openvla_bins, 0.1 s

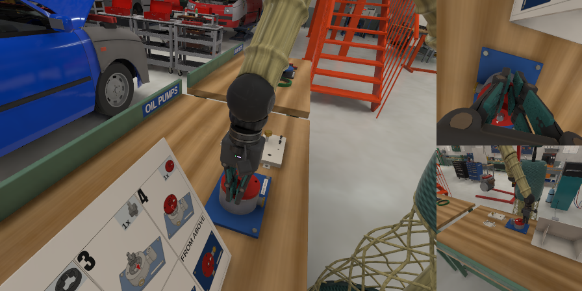R 42 107 547, -7 84 54, -94 -25 26, 8. Base. Camera 477, 8 -83 -55

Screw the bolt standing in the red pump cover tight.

126 127 129 124 165 153 13 128 128 128
